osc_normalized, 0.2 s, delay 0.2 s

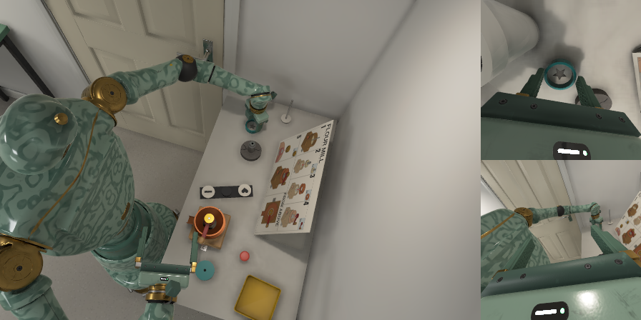R 373 -75 434, -23 97 -7, 96 21 -18, 110. L 467 535 34, -2 0 -100, 69 -72 -1, 62. Base. Camera 535 -202 1260, -6 41 -91, 96 27 6

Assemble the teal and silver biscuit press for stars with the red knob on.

[0.000, 0.000, 0.000, 0.000, 0.000, 0.000, -1.00, -0.002, 0.000, 0.026, 0.000, 0.000, 0.000, -0.13, 0.000, 0.000, 0.000]
